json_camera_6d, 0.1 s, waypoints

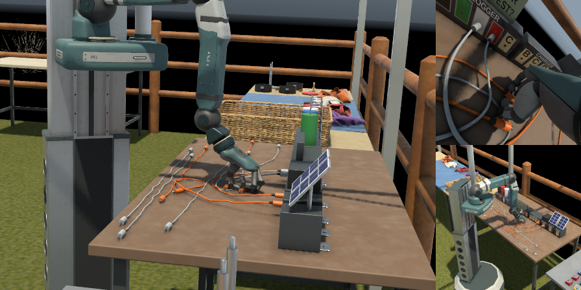R 75 137 1795, -3 97 24, 92 12 -38, 10, tips 17 29 106, 18 65 107, 6 43 74. Base. Camera 498, 4 -98 -21
{"arm": {"position": [0.075, 0.137, 1.795], "rotation": [0.397, -0.206, 0.895, 0.917, 0.123, -0.379], "gripper": 0.010, "thumb": [0.017, 0.029, 0.106], "index": [0.018, 0.065, 0.107], "middle": [0.006, 0.043, 0.074]}, "base": [0.000, 0.000, 0.000]}

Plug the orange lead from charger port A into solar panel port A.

{"arm": {"position": [0.075, 0.138, 1.795], "rotation": [0.398, -0.204, 0.895, 0.917, 0.124, -0.379], "gripper": 0.005, "thumb": [0.017, 0.034, 0.106], "index": [0.018, 0.061, 0.107], "middle": [0.006, 0.043, 0.074]}, "base": [0.000, 0.000, 0.001]}
